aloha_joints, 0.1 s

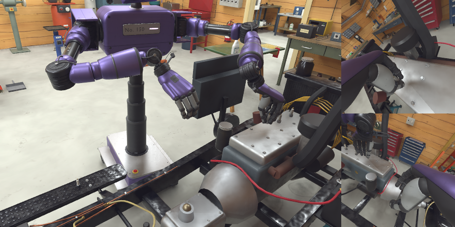R joints 77 29 -77 113 50 -70 74, 714 34 1019, -6 30 -95, 96 27 3, 66, tips 26 36 218, 37 128 220, 7 128 219, -22 129 212, -48 132 191. L joints 97 39 -109 85 58 -90 114, 892 499 937, 1 5 -100, -43 -90 -5, 9, tips 26 -61 218, 37 -93 219, 7 -100 220, -22 -91 213, -48 -95 191. Torso joints 492. Camera 1799 -675 1677, -77 43 -47, 46 88 5
[1.699, 0.683, -1.902, 1.479, 1.012, -1.574, 1.990, 0.05, 0.026, -0.061, 0.218, 0.037, -0.093, 0.219, 0.007, -0.100, 0.220, -0.022, -0.091, 0.213, -0.048, -0.095, 0.191, 1.344, 0.508, -1.336, 1.971, 0.866, -1.221, 1.286, 0.39, 0.026, 0.036, 0.218, 0.037, 0.128, 0.220, 0.007, 0.128, 0.219, -0.022, 0.129, 0.212, -0.048, 0.132, 0.191, 0.492]

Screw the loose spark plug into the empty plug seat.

[1.682, 0.680, -1.908, 1.482, 0.986, -1.569, 2.014, 0.00, 0.025, -0.078, 0.213, 0.036, -0.083, 0.216, 0.008, -0.092, 0.216, -0.022, -0.091, 0.213, -0.048, -0.095, 0.191, 1.345, 0.508, -1.336, 1.969, 0.869, -1.221, 1.284, 0.39, 0.026, 0.035, 0.218, 0.036, 0.127, 0.220, 0.007, 0.128, 0.220, -0.022, 0.129, 0.212, -0.048, 0.132, 0.191, 0.492]
